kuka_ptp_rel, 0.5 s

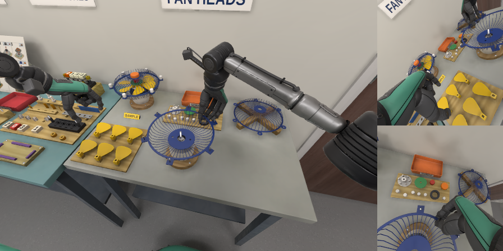R joints 78 7 -71 71 60 -92 87, 527 73 136, -35 31 -88, 82 -36 -45, 0, tips 16 42 124, 21 52 126, 6 52 124, -12 47 121, -28 50 109. L joints 76 101 -76 109 104 -51 -20, 422 435 172, -1 0 -100, -91 41 1, 40, tips 15 -9 124, 15 -85 125, 6 -43 74, -10 -40 66, -22 -39 60. Torso joints 306. Base. Head 13 42. Camera 110 19 513, 68 17 -72, 22 -97 -1

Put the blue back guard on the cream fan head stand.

R: PTP_REL {A1 -0.96, A2 -0.11, A3 -0.61, A4 -0.22, A5 -0.87, A6 1.18, A7 -0.39}
L: GRIP(40.4)
